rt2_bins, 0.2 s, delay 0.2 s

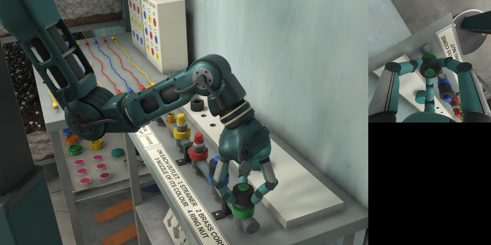R 75 -448 954, 0 -1 -100, 30 95 0, 34, tips 0 -25 152, 22 13 152, -22 13 152. Base. Camera -560 -565 1468, 82 30 -48, 32 -95 -5

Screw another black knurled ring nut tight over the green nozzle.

0 127 125 128 129 127 112 222 128 127 129 129 129 129 127 129 129 128 128 128
